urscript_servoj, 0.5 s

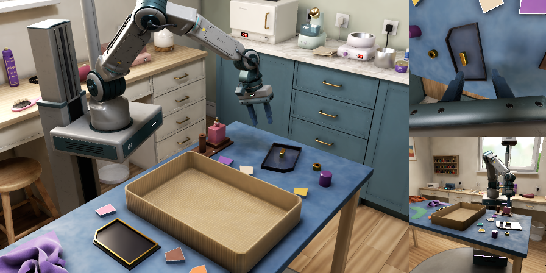R joints 24 39 48 103 -52 43 -31, 604 96 141, 30 -1 -95, -94 14 -30, 47. Torso joints 492. Base. Camera 884 -1238 783, -31 83 -46, 94 35 -1
servoj([0.4169, 0.6811, 0.8446, 1.7993, -0.9027, 0.7485, -0.5477])
rq_move(145)
set_torso([0.492])
set_base([0.000, 0.000, 0.0000])

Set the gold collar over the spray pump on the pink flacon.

servoj([0.3797, 0.9343, 0.9115, 1.4543, -1.0510, 0.9341, -1.2983])
set_base([0.000, 0.000, 0.0001])
